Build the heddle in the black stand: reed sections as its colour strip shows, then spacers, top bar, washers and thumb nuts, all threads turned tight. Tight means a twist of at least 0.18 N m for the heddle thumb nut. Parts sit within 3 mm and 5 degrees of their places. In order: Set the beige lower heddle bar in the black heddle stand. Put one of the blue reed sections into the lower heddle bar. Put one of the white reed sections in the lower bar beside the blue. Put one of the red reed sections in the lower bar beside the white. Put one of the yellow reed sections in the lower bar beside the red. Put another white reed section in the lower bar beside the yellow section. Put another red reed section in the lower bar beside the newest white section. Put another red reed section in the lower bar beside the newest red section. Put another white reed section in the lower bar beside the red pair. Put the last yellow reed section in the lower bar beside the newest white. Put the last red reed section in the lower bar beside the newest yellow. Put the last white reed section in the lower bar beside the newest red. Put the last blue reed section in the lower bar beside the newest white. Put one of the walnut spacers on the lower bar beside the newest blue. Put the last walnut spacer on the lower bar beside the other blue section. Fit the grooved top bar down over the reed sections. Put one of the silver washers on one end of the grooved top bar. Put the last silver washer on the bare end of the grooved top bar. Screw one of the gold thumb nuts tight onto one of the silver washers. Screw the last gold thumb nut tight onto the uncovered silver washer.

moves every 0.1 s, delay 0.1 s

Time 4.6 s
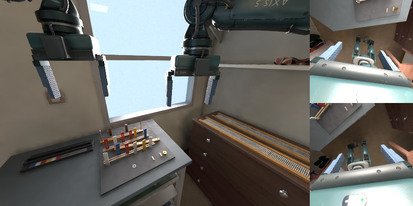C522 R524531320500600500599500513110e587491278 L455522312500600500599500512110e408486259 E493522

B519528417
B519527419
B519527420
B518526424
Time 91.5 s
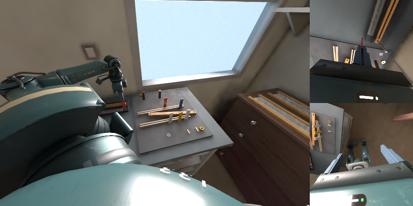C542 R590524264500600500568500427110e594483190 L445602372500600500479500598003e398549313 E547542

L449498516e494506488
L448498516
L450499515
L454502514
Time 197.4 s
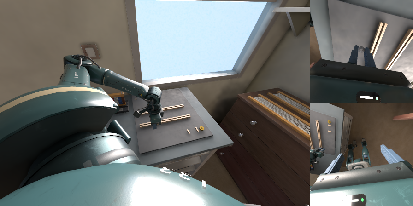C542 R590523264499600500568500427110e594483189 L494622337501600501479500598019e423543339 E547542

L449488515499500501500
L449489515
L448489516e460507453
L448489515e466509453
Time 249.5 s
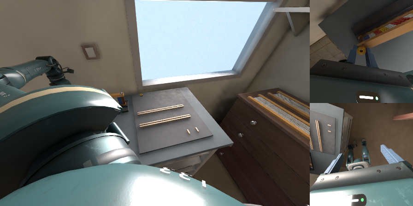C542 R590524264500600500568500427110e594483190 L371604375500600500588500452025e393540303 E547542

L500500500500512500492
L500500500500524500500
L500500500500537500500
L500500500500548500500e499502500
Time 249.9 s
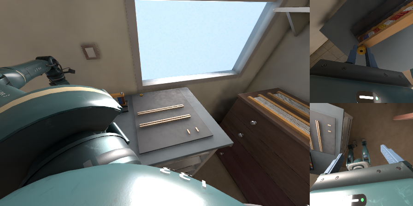C542 R590524264500600500568500427110e594483190 L371604375500600500574500432025e393540303 E547542

L500500500500553500500
L500500500500554499500
L500500500500555499500e499503500
L500500500499556500500
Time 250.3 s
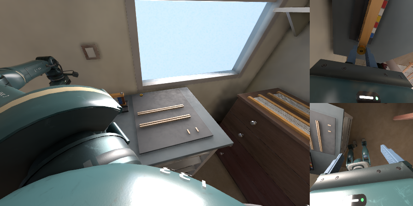C542 R590524264500600500568500427110e594483190 L371604375500600500505500400025e393541303 E547542

L500500500499555500500
L500500500500555500500e499502500
L500500500500555500500
L500500500499554500500
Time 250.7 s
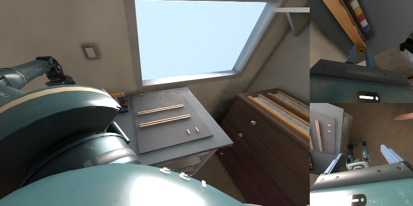C542 R590524264499600500568500427110e594483190 L371604374500600501432500427025e393541303 E547542

L500500500499555500500e499501501
L500500500499554500500
L500500500499555500500
L500500500499555500500e500502501
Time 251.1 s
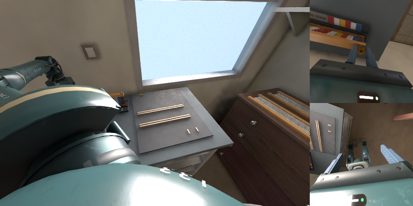C542 R590523264500600500568500427110e594483190 L371604375501600500400501499025e393541303 E547542

L500500500500555501500
L500500500500555501500
Re500499500 L500500500500555500500e500501500
L500500500499554500500
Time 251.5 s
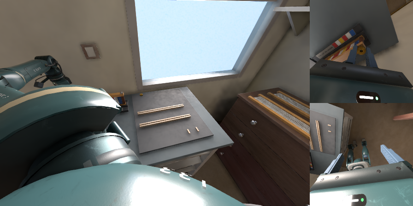C542 R590523264500600500568500427110e594482190 L371603375500600501430500572025e393541303 E547542

L500500500499554500500
Re500499500 L501500500499554500500e500502500
L501500500499554500500
L500501500500555500500
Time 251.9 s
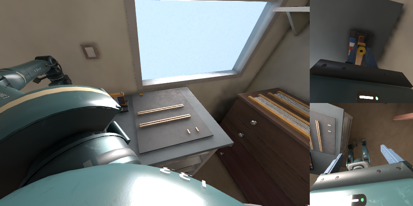C542 R590523264500600500568500427110e594482190 L371604375500600500502500600025e393542303 E547542

L500501500500556500500e500501501
L500501500499553500500
L500500500499544500500
L500500499499531501510
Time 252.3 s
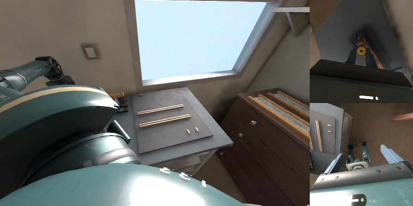C542 R590523264500600500568500427110e594483190 L371604375501600500572499569025e393542303 E547542

L500500499500517501509
hold
L500500500500501500500
L500501501499498500500e502504500
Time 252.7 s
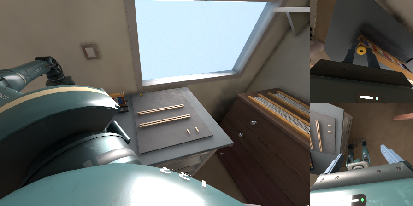C542 R590524264500600500568500427110e594483190 L371604374500600501585500552034e393542302 E547542

L500500500499489500500
L500500500500477500500
L500500500500462500500
L500500500500451500500e500499501
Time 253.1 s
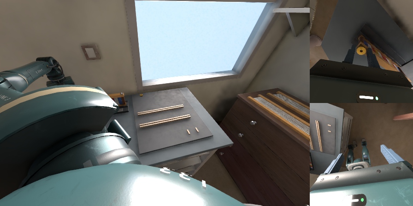C542 R590524264500600500568500427110e594483189 L371605375500600500571500570034e393543303 E547542

L500500500501446501500
L500500500501446501500e499500499
L500500500500445500500
Re500499500 L500500500500445500500e500502501
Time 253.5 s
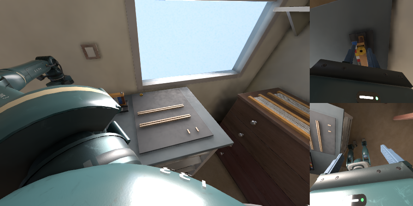C542 R590523264500600500568500427110e594482190 L371604375500600500500500600034e393541303 E547542

L500500500500446500500
L500500500501445500500
L500500500500446501500e501500500
L500500500500445501500
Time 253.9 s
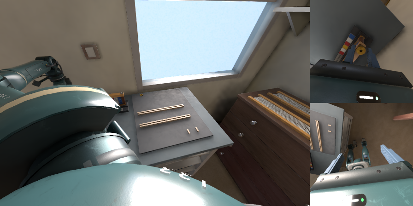C542 R590523264500600500568500427110e594482190 L371604374500600500428500570034e393542303 E547542

L500500500501445501500
L500500500501445500500e499499499
L500500500501445500500
L500500500500446500500e499500501
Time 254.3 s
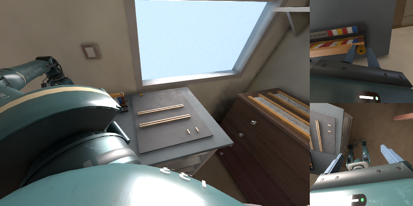C542 R590523264500600500568500427110e594482190 L371604375500600500400500496034e393541303 E547542

L500500500500446500500
L500500500500446501500e499499501
L500500500500445501500
L501500500500445500500e500500500
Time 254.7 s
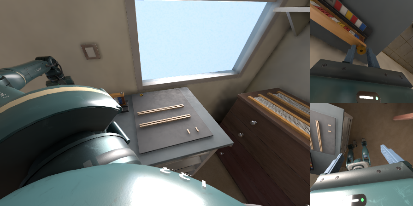C542 R590524264500600500568500427110e594482189 L371604374500600500433500425034e393541303 E547542

L500500500500446500500
L500500500500445500500
L500500500501445501500e499499500
L500500500500445501500
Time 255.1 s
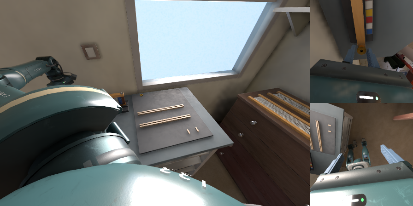C542 R590524264500600500568500427110e594483189 L371604375500600500508500400034e393540303 E547542

L500500500500445500500e500501500
L500500500500447500500
L499500500500457500500
L500500500500468500500
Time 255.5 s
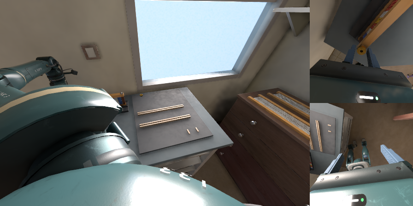C542 R590524264500600500568500427110e594483189 L371605375500600500576500434034e393540303 E547542

L500500500500483500500
hold
hold
hold
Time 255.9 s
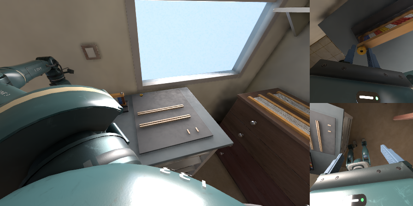C542 R590524264500600500568500427110e594483189 L371604375500600500588499452034e393540304 E547542

L500500500500500500484
hold
hold
hold
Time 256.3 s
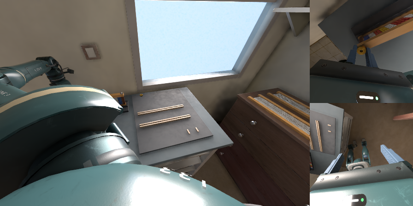C542 R590524264500600500568500427110e594483189 L371604375500600500588499452025e393540304 E547542

L500500500500506500500
L500500500500517500493e499504499
L500500500500531500500
L500500500500544500500
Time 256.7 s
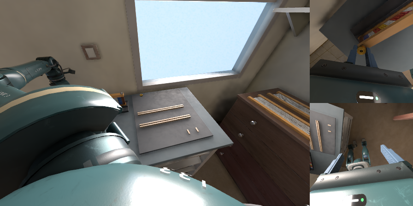C542 R590524264500600500568500427110e594483189 L371605375500600500574500433025e393541303 E547542

L500500500500552500500
L500500500500554500500e499503499
L500500500500555500500
L500500500500554500500
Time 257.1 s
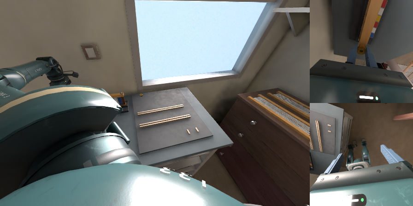C542 R590524264500600500568500427110e594483189 L371604375500600500505500400025e393541303 E547542

L500500500499555500500e500501500
L500500500499554500500
L500500500499554500500
L500500500499554500500e499502500
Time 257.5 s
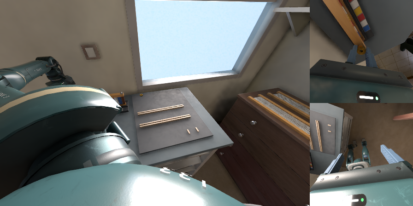C542 R590524264500600500568500427110e594483189 L371604375500600500432500427025e393541303 E547542

L500500500499555500500
L500500500499555500500
L500500500499555500500e499501500
L500500500500555500500
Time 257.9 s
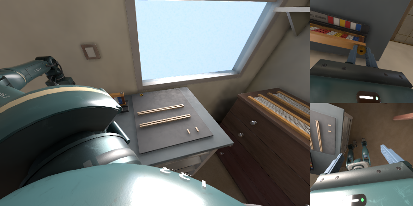C542 R590523264500600500568500427110e594482190 L371604375501600500400501499025e393541303 E547542

L500500500500555500500
Re500499500 L500500500499555501500e500502500
L500500500499555501500
L501500500499555500500
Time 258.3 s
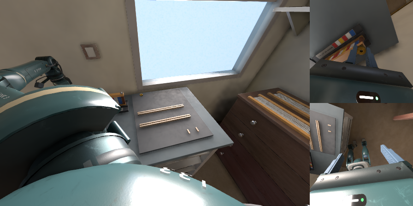C542 R590523264500600500568500427110e594482190 L371604375500600500430500571025e393542303 E547542

L500500500500555500500
L500500500500554500500e500502500
L500500500499555500500
L500500500499555500500
